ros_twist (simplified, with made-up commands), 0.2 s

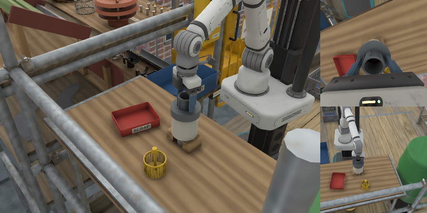R 551 144 211, -2 -1 -100, 9 100 -1, 72. Camera 1071 851 866, -40 -68 -61, -86 52 -1

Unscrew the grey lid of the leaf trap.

twist: {linear: {x: 0.001, y: 0.001, z: -0.004}, angular: {x: -0.04, y: -0.01, z: -1.75}}
gripper: {position: 0.072}
